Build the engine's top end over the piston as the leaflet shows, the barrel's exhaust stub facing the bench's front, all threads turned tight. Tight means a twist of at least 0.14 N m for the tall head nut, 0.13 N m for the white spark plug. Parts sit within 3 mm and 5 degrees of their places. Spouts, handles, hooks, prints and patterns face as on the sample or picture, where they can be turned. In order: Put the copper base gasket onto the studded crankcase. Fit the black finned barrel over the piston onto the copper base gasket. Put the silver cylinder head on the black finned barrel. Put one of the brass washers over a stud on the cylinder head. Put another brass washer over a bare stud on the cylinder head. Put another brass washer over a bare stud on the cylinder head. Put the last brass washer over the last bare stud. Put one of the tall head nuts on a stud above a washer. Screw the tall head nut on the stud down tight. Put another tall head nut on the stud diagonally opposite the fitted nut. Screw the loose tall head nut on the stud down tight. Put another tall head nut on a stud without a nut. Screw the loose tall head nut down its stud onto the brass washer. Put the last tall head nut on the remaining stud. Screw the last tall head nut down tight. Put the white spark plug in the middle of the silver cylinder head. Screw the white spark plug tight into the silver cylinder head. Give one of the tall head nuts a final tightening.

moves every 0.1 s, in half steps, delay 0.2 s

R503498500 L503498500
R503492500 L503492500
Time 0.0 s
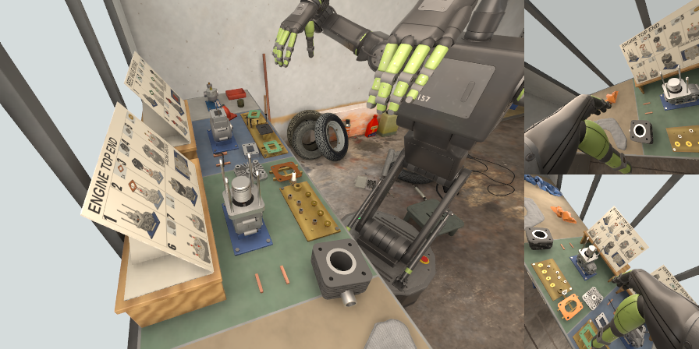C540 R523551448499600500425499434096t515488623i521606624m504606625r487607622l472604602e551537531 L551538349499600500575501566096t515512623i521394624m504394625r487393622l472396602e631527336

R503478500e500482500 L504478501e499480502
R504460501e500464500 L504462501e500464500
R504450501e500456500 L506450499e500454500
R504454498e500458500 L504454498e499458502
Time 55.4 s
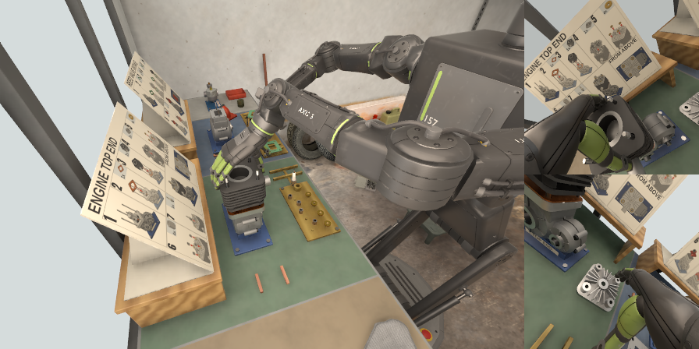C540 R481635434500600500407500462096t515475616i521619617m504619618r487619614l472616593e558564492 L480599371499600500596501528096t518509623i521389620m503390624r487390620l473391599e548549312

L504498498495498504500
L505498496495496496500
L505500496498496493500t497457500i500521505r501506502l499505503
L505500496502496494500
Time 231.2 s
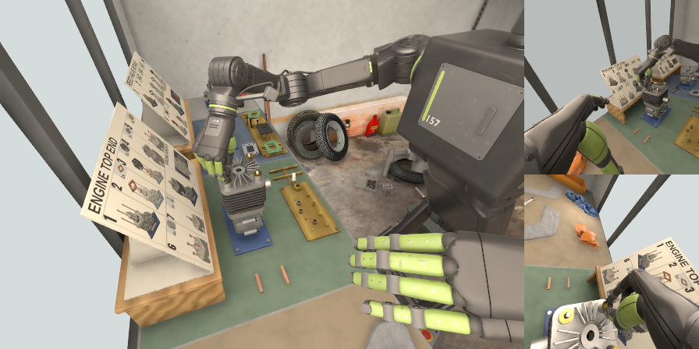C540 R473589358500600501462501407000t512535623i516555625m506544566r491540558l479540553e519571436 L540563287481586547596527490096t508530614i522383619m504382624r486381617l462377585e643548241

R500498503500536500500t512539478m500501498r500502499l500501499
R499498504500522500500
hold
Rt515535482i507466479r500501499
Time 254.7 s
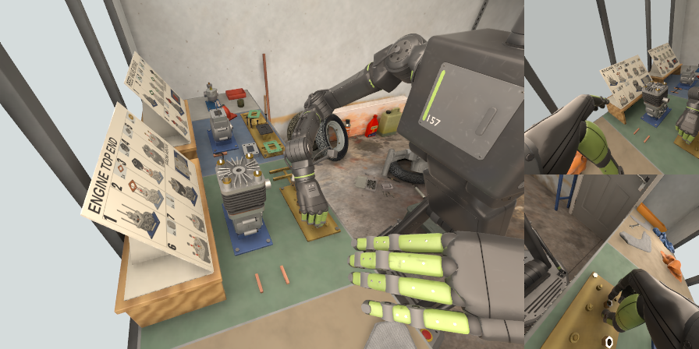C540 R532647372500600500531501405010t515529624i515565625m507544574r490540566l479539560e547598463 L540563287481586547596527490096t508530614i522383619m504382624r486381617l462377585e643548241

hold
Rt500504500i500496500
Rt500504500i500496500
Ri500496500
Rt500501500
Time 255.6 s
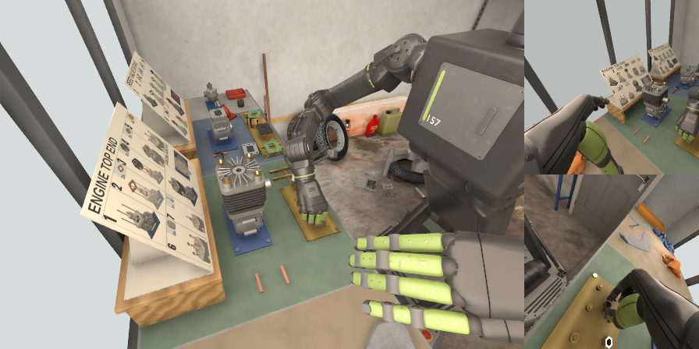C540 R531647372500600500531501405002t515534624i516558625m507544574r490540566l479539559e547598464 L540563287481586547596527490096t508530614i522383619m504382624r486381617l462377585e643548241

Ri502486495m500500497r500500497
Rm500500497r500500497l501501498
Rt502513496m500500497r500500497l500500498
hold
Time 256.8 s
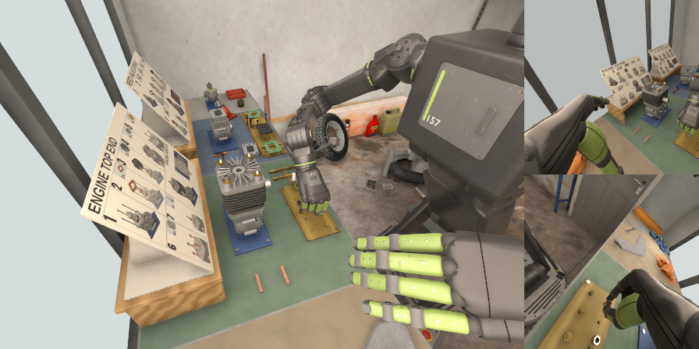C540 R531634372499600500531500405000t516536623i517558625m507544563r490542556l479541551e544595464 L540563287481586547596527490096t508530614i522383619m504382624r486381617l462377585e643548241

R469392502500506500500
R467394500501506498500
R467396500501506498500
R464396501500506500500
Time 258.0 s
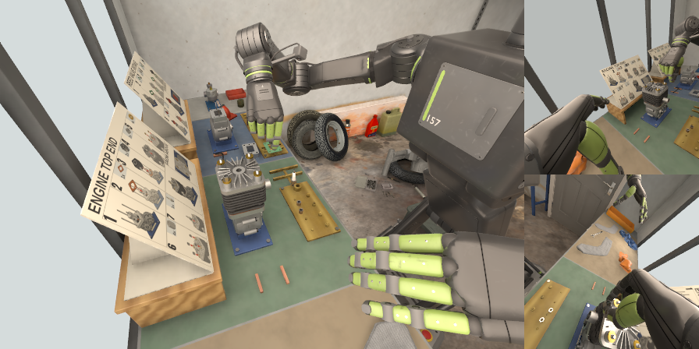C540 R498578377501600500517500401001t515536624i517558625m507545562r490543556l478542551e524570454 L540563287481586547596527491096t508530614i522383619m504382624r486381617l462377585e643548241

R453510519502504501500
R474508511
R491504506
hold
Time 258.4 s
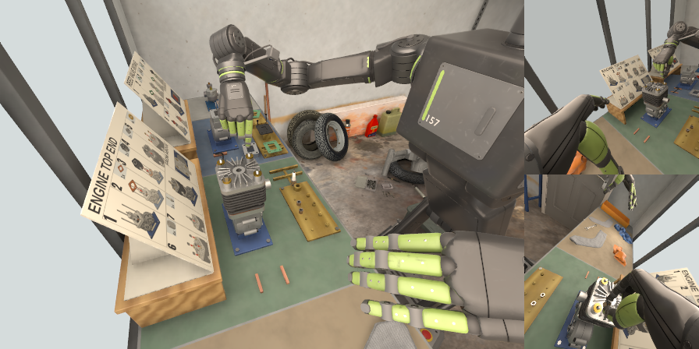C540 R484580382501600500514500401001t515536624i517558625m507545562r490543556l478542551e522568452 L540563287481586547596527490096t508530614i522383619m504382624r486381617l462377585e643548241

hold
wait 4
R503500502499500502500
R506504502497500500500
R507506500493500500500
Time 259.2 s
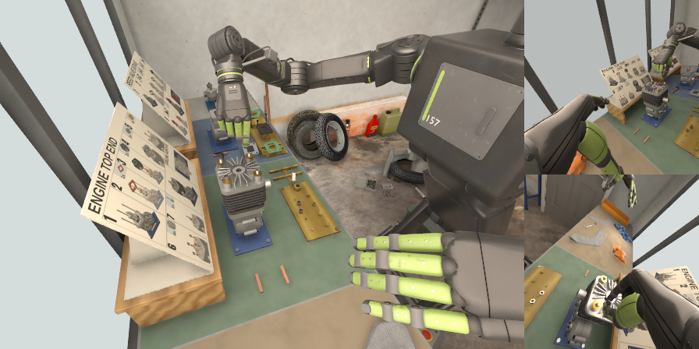C540 R484580382500600500514500401001t515536624i517558625m507545562r490543556l478542551e522568452 L540563287481586547596527491096t508530614i522383619m504382624r486381617l462377585e643548241

R507506500493500500500
R506508502496500499500
R506510502496500499500
R503508502
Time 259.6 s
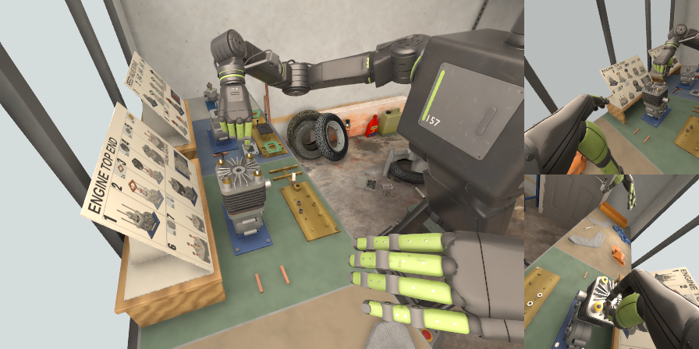C540 R485582381500600497514497401001t515536624i517558625m507545562r490543556l478542551e523570453 L540563287481586547596527490096t508530614i522383619m504382624r486381617l462377585e643548241

R503508502
R502508501
R502508501
R502506501
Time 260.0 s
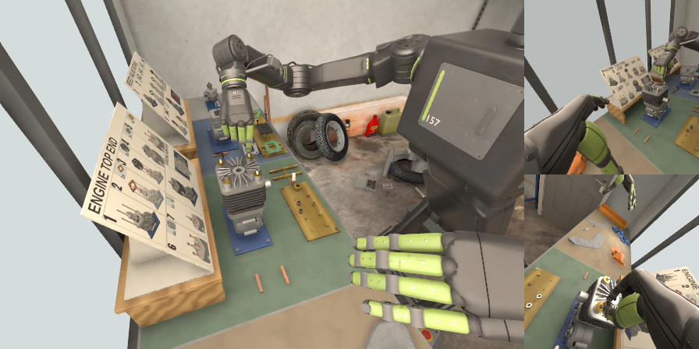C540 R485584381500600495514495401001t515536624i517558625m507545562r490543556l478542551e524571454 L540563287481586547596527490096t508530614i522383619m504382624r486381617l462377585e643548241

R503504502
R502504504t503513496
hold
R502502501
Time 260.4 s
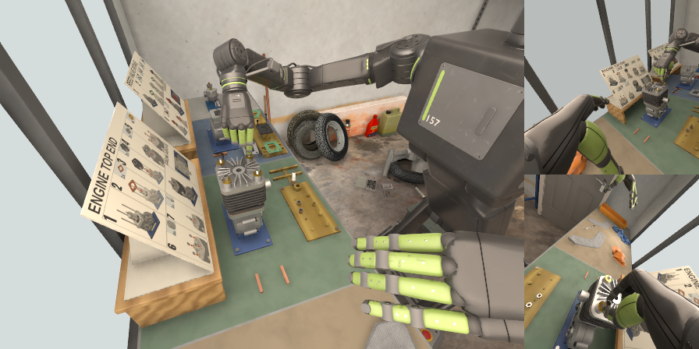C540 R485586381500600495514495401001t515536624i517558625m507545562r490543556l478542551e525572454 L540563287481586547596527490096t508530614i522383619m504382624r486381617l462377585e643548241

R502502501
R502504501
R502504501
R502504501
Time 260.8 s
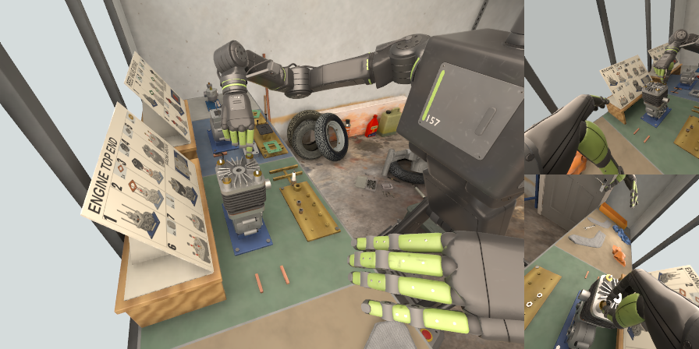C540 R485587382500600495514495401001t517536624i517558625m507545562r490543556l478542551e525573455 L540563287481586547596527490096t508530614i522383619m504382624r486381617l462377585e643548241

R502498501
hold
hold
hold
hold
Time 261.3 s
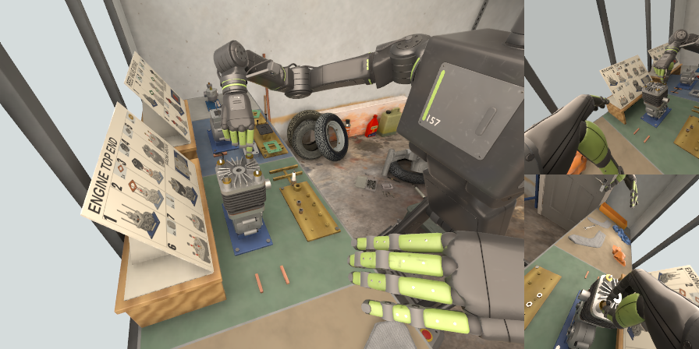C540 R485587382500600495514495401001t517535624i517558625m507545562r490543556l478542551e525573455 L540563287481586547596527490096t508530614i522383619m504382624r486381617l462377585e643548241

hold
R502500501500526500500
R502500501500554500500t501515495i502485494
R503500502500576500500
R503500502500586500500
R503500502500578500500
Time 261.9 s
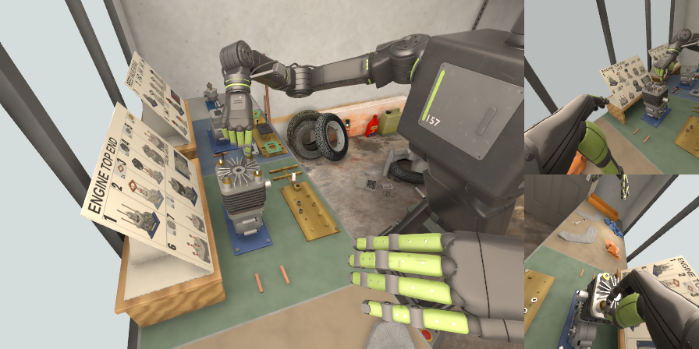C540 R485587382499600495495495400001t517535624i517558625m507545562r490543556l478542551e527573458 L540563287481586547596527490096t508530614i522383619m504382624r486381617l462377585e643548241

R502500501499564502500
R502500501499544502500
R502500501500524500500
hold
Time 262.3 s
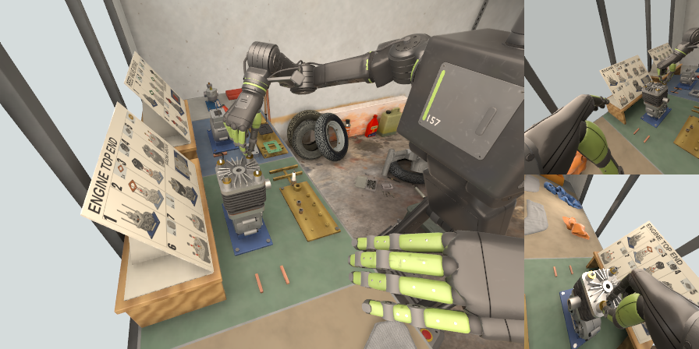C540 R485587382496600496439495421001t516535624i516557625m507545562r490543556l478542551e531573464 L540563287481586547596527490096t508530614i522383619m504382624r486381617l462377585e643548241

R502500501500502500500
hold
hold
Rt501508498i501492498
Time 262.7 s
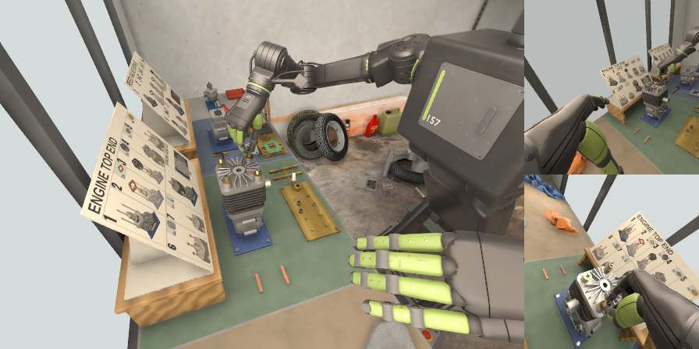C540 R485587382496600496433495426001t516535624i516557625m507545562r490543556l478542551e530573464 L540563287481586547596527490096t508530614i522383619m504382624r486381617l462377585e643548241

Rt500499500i500499500
Rt500498500i500502500
Rt500496500i500504500
R502500501
hold
Rt500498500i499502500m500500502r500499502l500499501
Ri499502500m500499507r500498506l501498505
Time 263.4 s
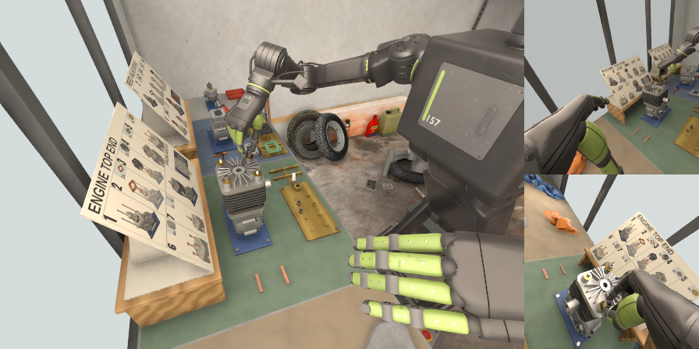C540 R485587382496600497433495426007t515531624i516561625m507545562r490543556l478542551e531574464 L540563287481586547596527491096t508530614i522383619m504382624r486381617l462377585e643548241

Ri499502500m500499505r500498504l500499504
Rm499499507r500498506l501499506
R502498501501500498500m499500505r500499505
R502498501504500495500m500500505l501499504
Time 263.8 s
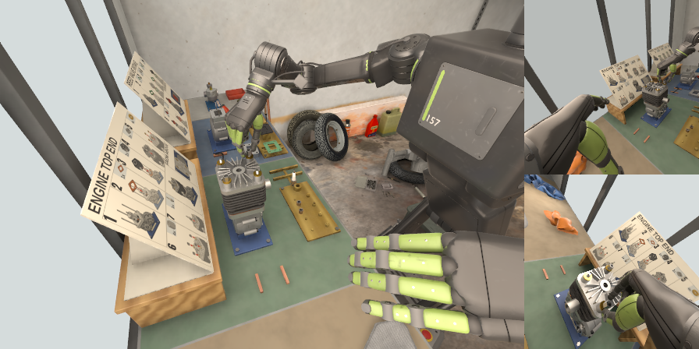C540 R485587382496600497433495426010t515529624i515564625m507544568r490541560l478540555e531574464 L540563287481586547596527490096t508530614i522383619m504382624r486381617l462377585e643548241

R502498501504500495500r500500502l500500502
R502498501505500496500m500500502
R502500501r500500501
R502498501501500498500
